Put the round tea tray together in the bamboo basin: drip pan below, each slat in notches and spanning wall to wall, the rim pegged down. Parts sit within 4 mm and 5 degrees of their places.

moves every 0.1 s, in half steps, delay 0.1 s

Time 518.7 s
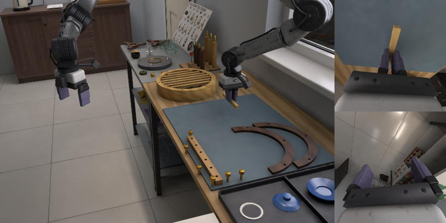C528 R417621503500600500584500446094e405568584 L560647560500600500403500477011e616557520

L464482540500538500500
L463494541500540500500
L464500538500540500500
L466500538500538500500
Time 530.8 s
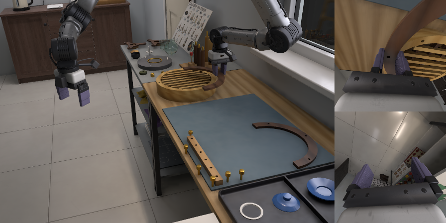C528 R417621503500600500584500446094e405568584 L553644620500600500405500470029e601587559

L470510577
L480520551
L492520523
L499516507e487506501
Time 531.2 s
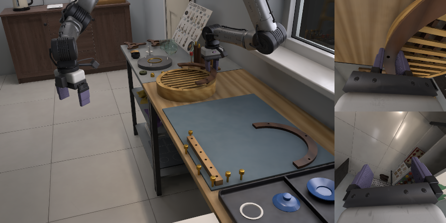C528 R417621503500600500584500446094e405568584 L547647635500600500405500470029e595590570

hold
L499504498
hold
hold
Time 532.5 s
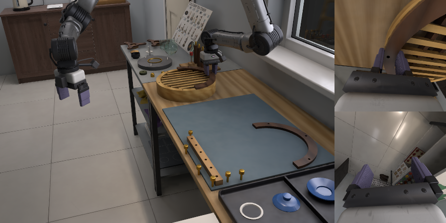C528 R417621503500600500584500446094e405568584 L546652635500600500405500470029e593591570

hold
hold
hold
hold
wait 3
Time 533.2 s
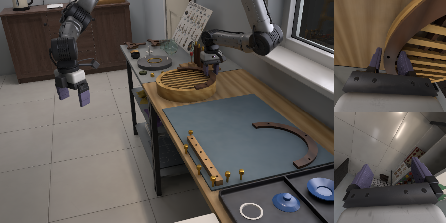C528 R417621503500600500584500446094e405568584 L547652635500600500405500470040e593591569

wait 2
L500480500
L503462492
L521466461
L540482428
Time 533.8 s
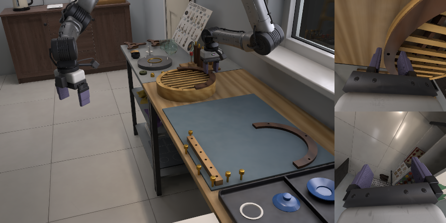C528 R417621504500600500584500446094e405568584 L547647634500600500405500470040e597590567

L551494406
L554500403
L552502404e546450410
L554502403500500500508e542444412
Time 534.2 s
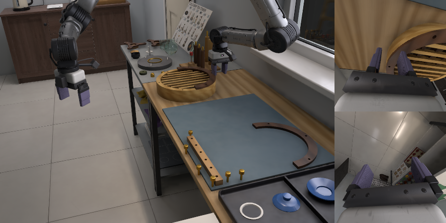C528 R417621503500600500584500446094e405568584 L558645615500600500405500470040e607581549

L553502401
L554502403
L554502403
L554502403
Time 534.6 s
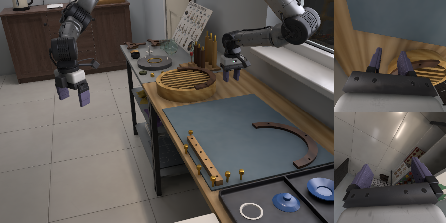C528 R417621503500600500584500446094e405568584 L569646594500600500405500470044e617566533

L554500403
L552502404
L554502403
L554502403
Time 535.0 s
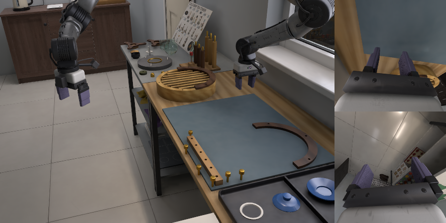C528 R417621503500600500584500446094e405568584 L581646574500600500405500470048e624549522

L554500403
L554500403
L552502404
L554502403
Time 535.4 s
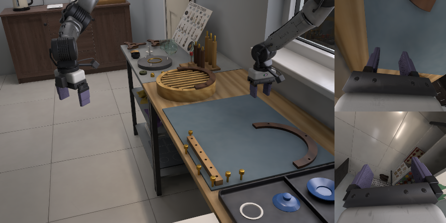C528 R417621503500600500584500446094e405568584 L592646553500600500405500470048e628533518

L554500403
L554500403
L554502403
L554502403
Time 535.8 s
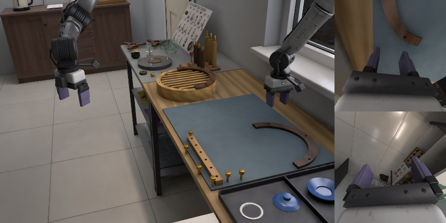C528 R417621503500600500584500446094e405568584 L604647532500600500405500470048e630524516

L554500403
L551500406
L543502420
L534502439
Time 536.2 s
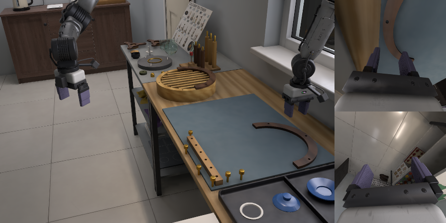C528 R417621503500600500584500446094e405568584 L615647512500600500405500470048e630520515

L521500461
L511500478
L505500491
hold
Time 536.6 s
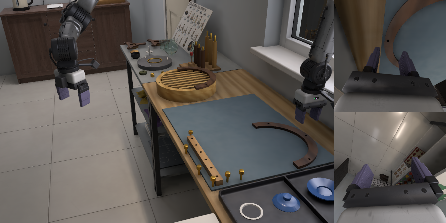C528 R417621503500600500584500446094e405568584 L619647505500600500405500470048e629520514

hold
hold
hold
L503520501
L504540500
